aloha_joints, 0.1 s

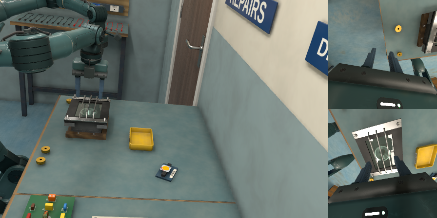R joints 105 27 -100 95 -77 86 -17, 462 -84 130, -1 0 -100, 99 -10 -1, 64. L joints 106 38 -101 95 103 -87 -154, 484 167 141, 0 -1 -100, -49 -87 1, 36. Torso joints 314. Base. Camera 456 -1119 623, 23 86 -45, 97 -19 13
[1.847, 0.667, -1.762, 1.658, 1.789, -1.525, -2.684, 0.33, 1.826, 0.466, -1.751, 1.660, -1.342, 1.495, -0.304, 0.58, 0.314, 0.000, 0.000, 0.000]

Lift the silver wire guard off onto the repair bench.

[1.847, 0.667, -1.762, 1.658, 1.789, -1.525, -2.684, 0.33, 1.799, 0.463, -1.766, 1.668, -1.368, 1.468, -0.286, 0.58, 0.314, 0.000, 0.000, 0.000]
